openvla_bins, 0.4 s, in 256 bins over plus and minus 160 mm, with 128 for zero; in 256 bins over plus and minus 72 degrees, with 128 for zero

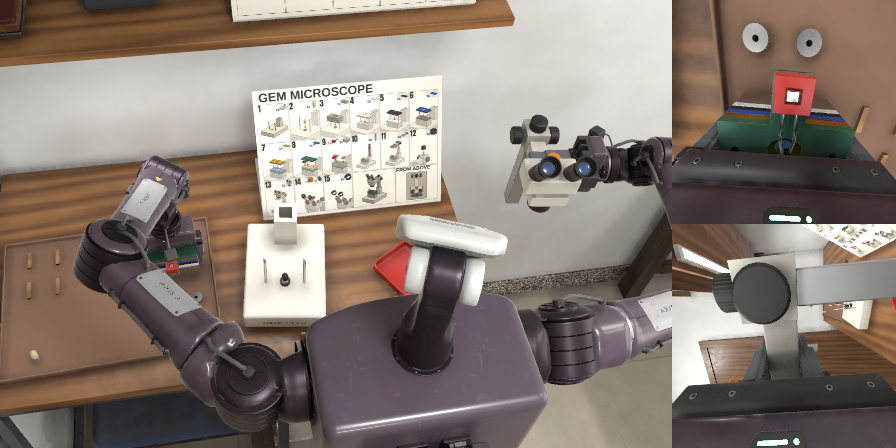R 369 -112 1416, -100 0 -5, -4 59 81, 30. L -348 78 1617, -4 59 81, -98 15 -16, 104. Base. Camera 1404, 4 -59 -81

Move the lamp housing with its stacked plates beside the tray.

128 128 128 128 128 128 0 128 125 124 128 128 128 255 128 128 128
